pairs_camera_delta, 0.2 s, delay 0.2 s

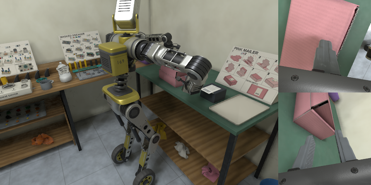R 313 -84 1189, 3 -30 95, 27 -91 -30, 36. L 267 -223 1367, 32 85 42, -82 47 -33, 0. Base. Camera 642, -6 -87 -48

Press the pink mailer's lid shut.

R: position x=+67 y=+57 z=-56 rotation rx=+0.1 ry=-0.2 rz=-0.1 | L: position x=-6 y=+49 z=+26 rotation rx=+0.3 ry=+0.2 rz=+0.0 | base forward=+0 left=+0 turn_left=+0.0
